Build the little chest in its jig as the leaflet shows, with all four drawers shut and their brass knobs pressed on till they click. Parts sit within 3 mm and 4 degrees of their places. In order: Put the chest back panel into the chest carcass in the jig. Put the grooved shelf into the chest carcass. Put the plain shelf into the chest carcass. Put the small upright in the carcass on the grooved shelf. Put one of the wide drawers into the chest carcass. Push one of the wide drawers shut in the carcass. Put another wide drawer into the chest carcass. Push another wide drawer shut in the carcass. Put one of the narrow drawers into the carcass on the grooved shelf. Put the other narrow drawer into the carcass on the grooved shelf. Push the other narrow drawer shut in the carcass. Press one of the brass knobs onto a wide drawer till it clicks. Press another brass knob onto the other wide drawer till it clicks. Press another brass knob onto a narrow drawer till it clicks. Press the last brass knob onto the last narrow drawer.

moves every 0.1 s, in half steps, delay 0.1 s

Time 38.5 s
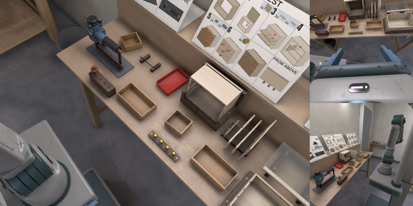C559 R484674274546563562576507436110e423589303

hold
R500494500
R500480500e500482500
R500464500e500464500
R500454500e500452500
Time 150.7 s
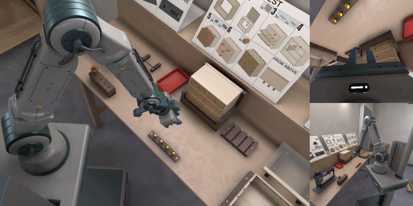C559 R530725365550586507487499599025e467593355

R413588484498552502500
R424590483498552502500
R447574486498542502500
R471550492500528500500
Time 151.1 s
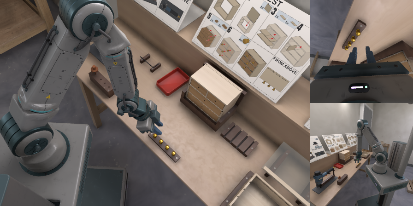C559 R516740362549587491518500598025e470601369

R488526497500516500500
R494512499
hold
hold
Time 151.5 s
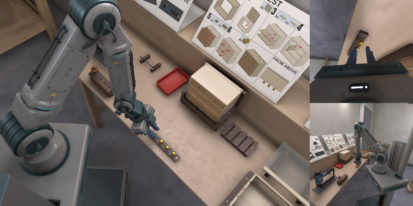C559 R514745362548586486528500596025e473607376

hold
R502514498
R502528498
R502534498
R500528500e529526497
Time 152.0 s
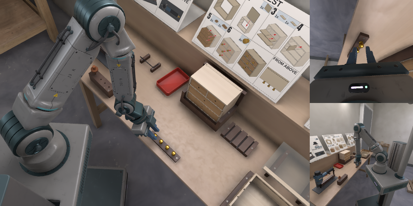C559 R514749362548587485528501596025e477611377

R500516502e521514494
R500506500e508506497
Re502500500
hold
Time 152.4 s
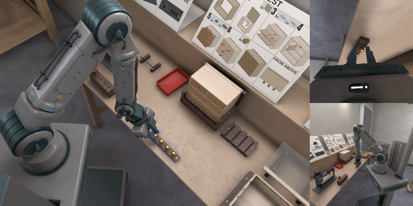C559 R514752362548587486528500596025e479613377

hold
R500500500500500500483
R500500500
hold
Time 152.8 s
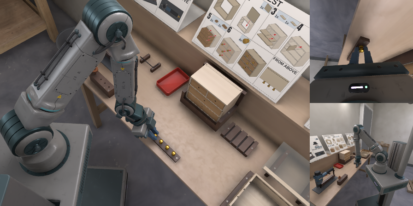C559 R514752362548587486528500596015e480613377

hold
R500490500
R500474500
R500470500
R498482500
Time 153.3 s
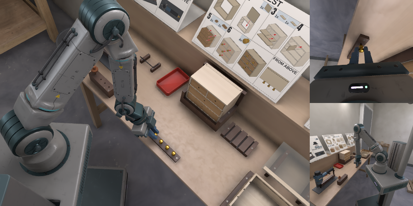C559 R514748362548586486528500596015e478611376

hold
hold
R502490504510508499500
R505478511523518497500
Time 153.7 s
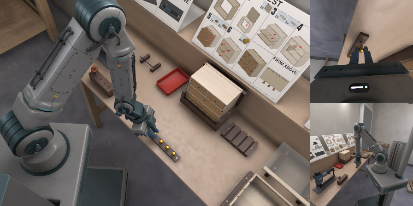C559 R514747362548587487530498596015e476608374

R514468518539530493500
R523462527554540488500
R536464533564546488500
R547468532566548488500
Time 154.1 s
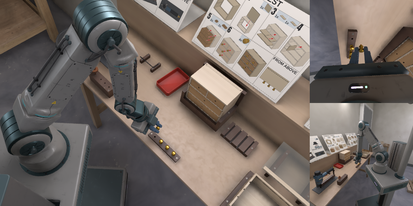C559 R517741366552585500548471583015e478604363

R557478531567548492500
R563486530569548496500
R567494528570548500500
R569498528572546503500
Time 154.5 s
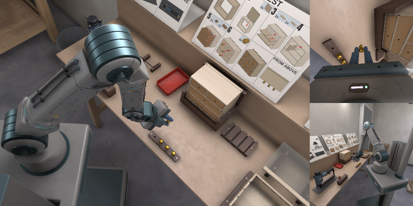C559 R528737372559578519568439541015e486605344

R569504530572546505500
R569508530572544507500
R567512530573542511500
R565514532575538515500
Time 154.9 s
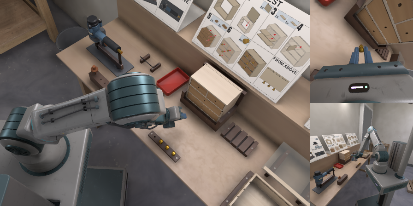C559 R544738379566566537575437478015e499621319

R562514534573536513500
R560512535568534508500
R549510532552528504500
R535508524532518502500
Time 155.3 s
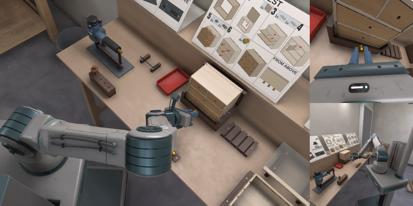C559 R556740385572551547568461438015e506643302

R518504514516508500500
R507502507
hold
hold
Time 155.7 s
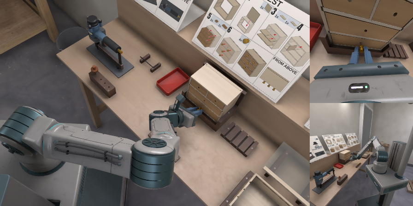C559 R558741387574548548566466433015e507648301

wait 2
R500500500
R502500502502502498500
R505500505502504496500
R507500507
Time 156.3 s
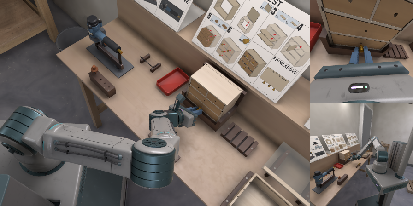C559 R558741388574547548565466432015e508649301

R507500509
R507500507
R507500507
R507498507
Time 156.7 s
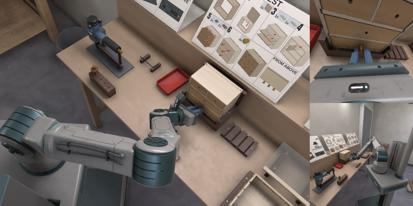C559 R560741389575546547564466431015e508649302

R505498507
hold
hold
R504500502502500498510
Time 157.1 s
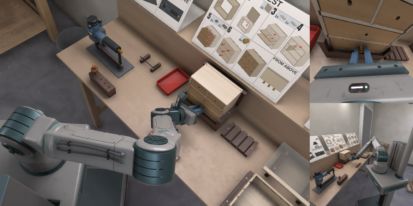C559 R561741390575546547564466431015e509649303

hold
R500500500
R491494493
R484492486
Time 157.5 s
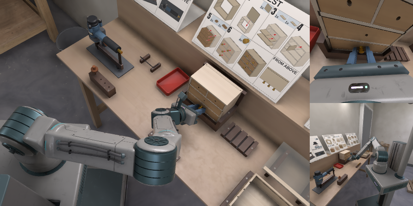C559 R561741390575545548564466431025e508650303

R480490480
R482490482
R487494488
hold
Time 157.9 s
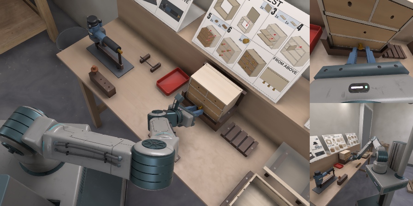C559 R557739386575545548564466431025e507647300

hold
hold
R491498493486492500500
R480496483471482503500
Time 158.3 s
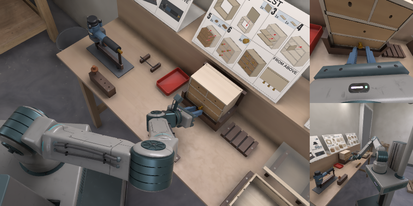C559 R557739386575546548564466431025e507647300

R463490473455470503500
R452492464443462501500
R446490459434454500500
R445494457432452500500
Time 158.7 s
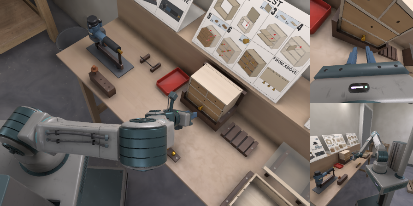C559 R548737379562565544578446468025e500624310

R443494457432450500500
R443498455432450498500
R445500457432450498500
R447502457434450498500
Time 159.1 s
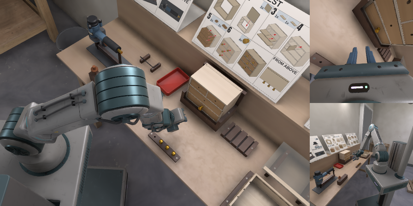C559 R538737371552580531580442517025e491610323

R449506458434448498500
R451510458434448496500
R452516460434448496500
R454520462434448496500
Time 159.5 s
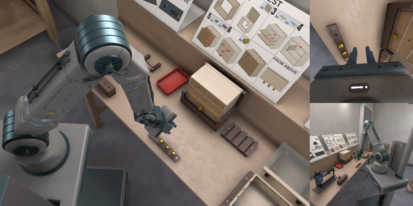C559 R527738363546588511563459566025e482601346

R462528465436448496500
R471530472442452497500
R482528480458466499500
R491520489474480499500
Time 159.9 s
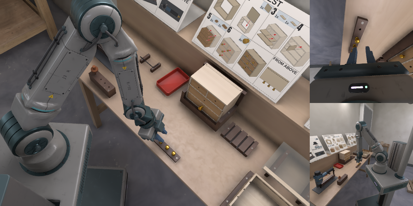C559 R520743356547588490535492593025e474605372

R497512494486490498500
hold
hold
hold
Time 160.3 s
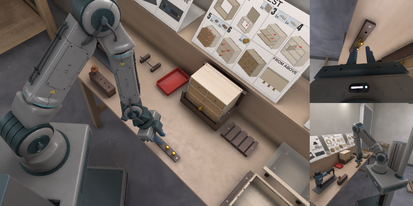C559 R519745355548587486528500596025e473610381

hold
R500514500
R502528498
R502534498
R500528500
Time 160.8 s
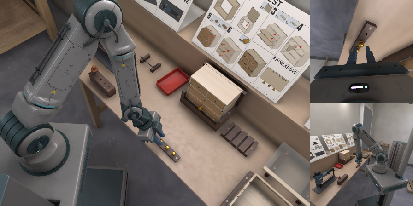C559 R520748355548586486529500596025e475612381

R498518500
hold
hold
hold
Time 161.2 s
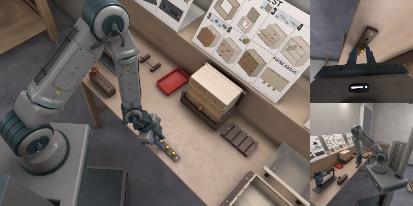C559 R520752355548586486529500596025e478616383

R500498500500498500484
hold
hold
hold
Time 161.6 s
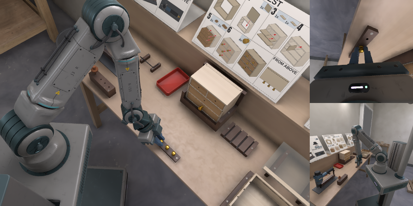C559 R520752355548587486528500596015e478616382

R500498500
R500484500
R500468500
R498472500
hold
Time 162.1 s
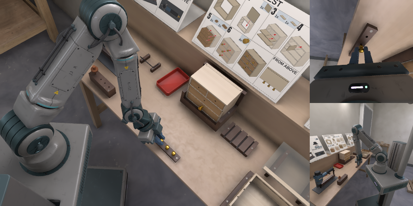C559 R520749355548587486528500596015e476613381

hold
hold
hold
R503488504506506499500
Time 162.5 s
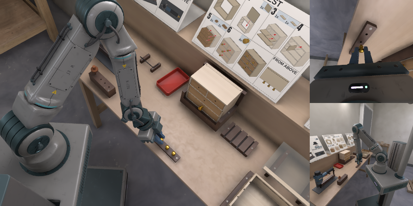C559 R520747355548587486528500596015e474612381

R507476511515514496500
R515460522533526490500
R524450533550536484500
R539448541562544483500
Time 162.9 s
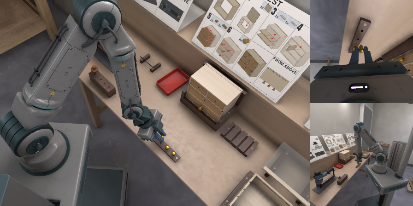C559 R522742359551586493539484590015e474605370

R549456546568548486500
R559464549572548487500
R565472548574546487500
R567478546576544489500
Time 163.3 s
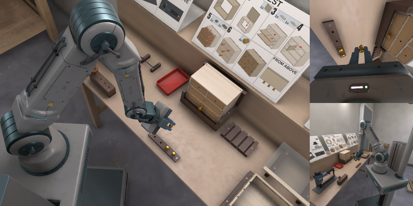C559 R530734366560579510559448562015e478601356

R569484549578544491500
R570488551578542491500
R572490553578540491500
R570492553577538493500
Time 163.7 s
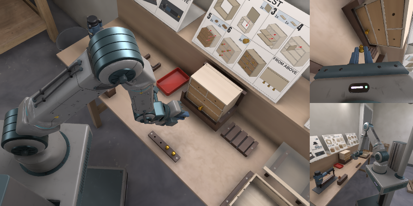C559 R544730376571564528565425507015e489608342

R563494548575534493500
R546496538561526493500
R529498526545518495500
R514498514525510497500
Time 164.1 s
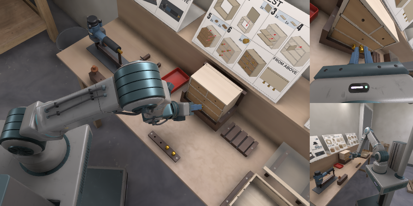C559 R557729386583543537556432452015e502623332

R505500505510504497500
R502500502
hold
hold
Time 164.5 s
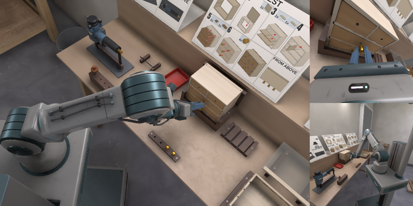C559 R559729387584538537553436445015e503625332

hold
R500500502500502500500
R502500504500504502500
R505500509500504502500
R507500509
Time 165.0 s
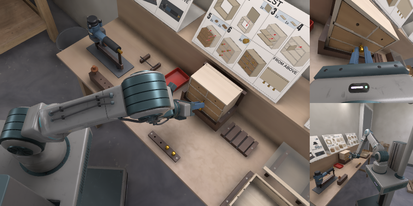C559 R559729387585539536553436445015e503625332

R505500507500502500500
R505500505
R505500507
R507500507
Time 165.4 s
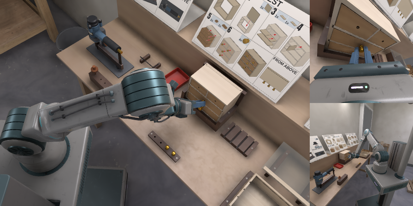C559 R560729389585539535552436444015e503625334

R505500507
hold
hold
R500500500
hold
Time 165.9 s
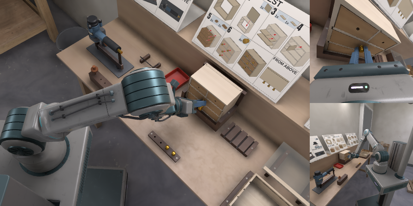C559 R561729389585539535552436444015e503626334

hold
hold
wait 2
R500500502500500500510
hold
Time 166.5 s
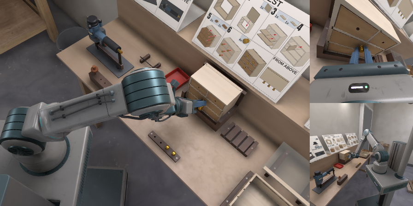C559 R561729389585539535553436444017e503626334

hold
hold
R498498498
R493496491
R486492484
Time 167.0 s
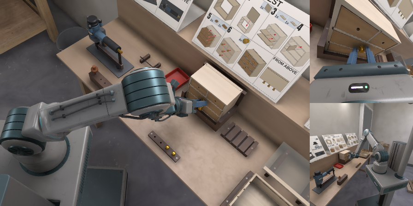C559 R560729389585539535553436444025e503625334

R480490481
R482490482
R489492489
hold
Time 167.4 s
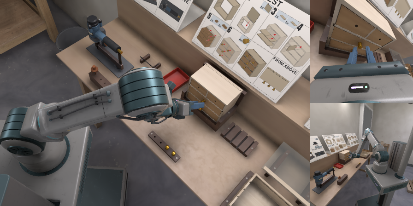C559 R557727386585539535553436444025e502623332

hold
hold
R489498491484492500500
R477496477466482500500
R460496461446470500500
